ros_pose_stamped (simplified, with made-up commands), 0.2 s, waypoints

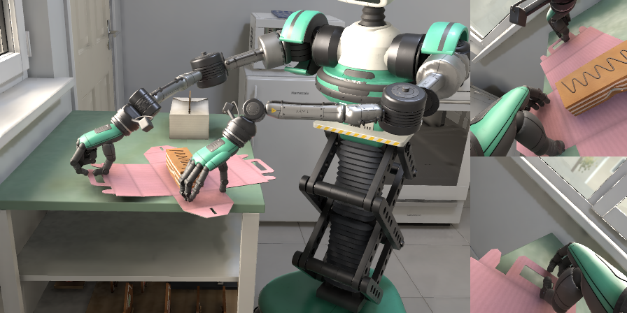R 720 -415 24, 20 -11 -97, 83 -50 23, 3, tips 17 33 107, 18 58 108, 6 45 63, -10 42 56, -22 42 51. L 590 -161 17, -1 -5 -100, -87 50 -2, 78, tips 15 -1 124, 21 -92 125, 3 -96 126, -12 -93 122, -28 -94 108. Base. Camera 1428 485 506, -78 -52 -36, -57 82 4
right_pose: {position: {x: 0.7197, y: -0.4146, z: 0.0243}, orientation: {x: 0.864, y: 0.489, z: 0.060, w: 0.100}}
right_gripper: {position: 0.0032}
right_thumb: {thumb_x: 0.0175, thumb_y: 0.0332, thumb_z: 0.1067}
right_index: {index_x: 0.0183, index_y: 0.0576, index_z: 0.1084}
right_middle: {middle_x: 0.0065, middle_y: 0.0454, middle_z: 0.0626}
right_ring: {ring_x: -0.0099, ring_y: 0.0422, ring_z: 0.0560}
right_little: {little_x: -0.0219, little_y: 0.0420, little_z: 0.0509}
left_pose: {position: {x: 0.5903, y: -0.1606, z: 0.0166}, orientation: {x: 0.500, y: -0.866, z: 0.021, w: 0.017}}
left_gripper: {position: 0.0779}
left_thumb: {thumb_x: 0.0152, thumb_y: -0.0011, thumb_z: 0.1241}
left_index: {index_x: 0.0209, index_y: -0.0923, index_z: 0.1251}
left_middle: {middle_x: 0.0029, middle_y: -0.0957, middle_z: 0.1256}
left_ring: {ring_x: -0.0124, ring_y: -0.0931, ring_z: 0.1216}
left_little: {little_x: -0.0278, little_y: -0.0938, little_z: 0.1075}
base: {forward: 0.0000, left: 0.0000, turn_left: 0.000}

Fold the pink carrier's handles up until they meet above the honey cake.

right_pose: {position: {x: 0.7229, y: -0.3952, z: 0.0404}, orientation: {x: 0.839, y: 0.515, z: 0.095, w: 0.150}}
right_gripper: {position: 0.0000}
right_thumb: {thumb_x: 0.0181, thumb_y: 0.0376, thumb_z: 0.1040}
right_index: {index_x: 0.0194, index_y: 0.0512, index_z: 0.1050}
right_middle: {middle_x: 0.0065, middle_y: 0.0454, middle_z: 0.0624}
right_ring: {ring_x: -0.0104, ring_y: 0.0417, ring_z: 0.0567}
right_little: {little_x: -0.0215, little_y: 0.0420, little_z: 0.0507}
left_pose: {position: {x: 0.5762, y: -0.1521, z: 0.0121}, orientation: {x: 0.530, y: -0.847, z: 0.015, w: 0.024}}
left_gripper: {position: 0.0765}
left_thumb: {thumb_x: 0.0151, thumb_y: -0.0003, thumb_z: 0.1240}
left_middle: {middle_x: 0.0033, middle_y: -0.0940, middle_z: 0.1264}
left_ring: {ring_x: -0.0125, ring_y: -0.0936, ring_z: 0.1216}
left_little: {little_x: -0.0279, little_y: -0.0940, little_z: 0.1075}
base: {forward: -0.0001, left: 0.0001, turn_left: 0.000}
